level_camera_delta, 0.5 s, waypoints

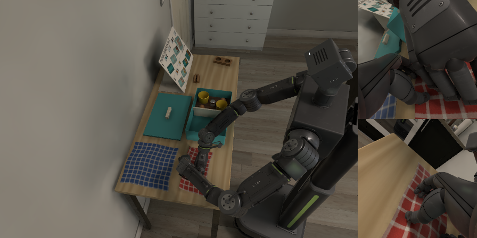R 44 1216 631, 0 100 -2, -32 -2 -95, 40, tips 13 13 104, 18 66 106, 3 65 105, -10 66 102, -23 68 92. L -41 1215 655, 0 100 2, 6 2 -100, 40, tips 12 -13 104, 18 -66 106, 4 -65 106, -10 -66 102, -23 -67 91. Base. Camera 1229, -6 77 63, 100 7 0

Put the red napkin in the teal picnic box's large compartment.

R500504501501499500489t500505500i500494500m501495500r500495500l500497500 L500504500500500501479t500495500i500506499m500506499r500505500l500506500 B500500500
